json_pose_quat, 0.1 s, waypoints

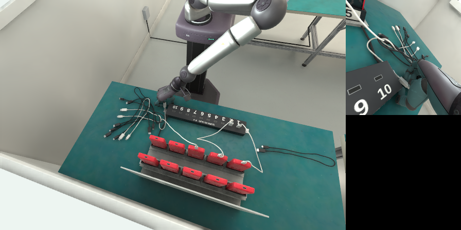R 461 -78 -3, 4 -8 -100, 51 -86 9, 12, tips 18 28 106, 18 66 107, 7 43 74, -10 40 66, -21 39 59. Base. Camera 865 135 754, -42 -18 -89, -29 96 -6
{"arm": {"position": [0.461, -0.078, -0.003], "rotation": [0.044, 0.963, 0.265, 0.011], "gripper": 0.012, "thumb": [0.018, 0.028, 0.106], "index": [0.018, 0.066, 0.107], "middle": [0.007, 0.043, 0.074], "ring": [-0.010, 0.040, 0.066], "little": [-0.021, 0.039, 0.059]}, "base": [0.000, 0.000, 0.000]}

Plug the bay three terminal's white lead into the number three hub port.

{"arm": {"position": [0.461, -0.078, -0.004], "rotation": [0.039, 0.962, 0.269, 0.013], "gripper": 0.008, "thumb": [0.018, 0.031, 0.107], "index": [0.019, 0.062, 0.108], "middle": [0.006, 0.043, 0.074], "ring": [-0.010, 0.040, 0.065]}, "base": [0.000, -0.001, 0.000]}
